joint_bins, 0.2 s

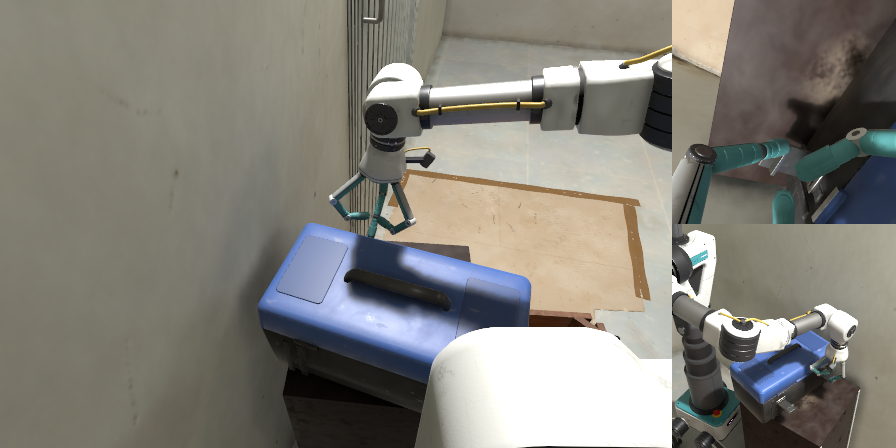R joints 87 10 -99 83 90 -74 -87, 584 103 109, -10 11 -99, -94 33 13, 9, tips 0 0 199, 14 8 146, -14 8 146. Torso joints 287. Camera 10 141 722, 70 4 -71, 2 -100 -3

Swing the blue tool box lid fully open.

120 150 141 136 149 128 104 13 128 128 128 128 128 128 128 128 128 128
